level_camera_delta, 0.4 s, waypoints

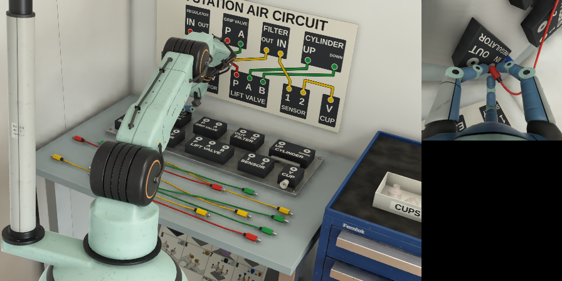R -67 873 1770, -53 81 23, -77 -58 26, 19, tips 0 -15 144, 16 9 146, -17 8 146. Base. Camera 934, 3 49 87, 100 -6 0

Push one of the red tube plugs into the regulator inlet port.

R500501500500500500514t500488504i503502501m497504501 B500500500
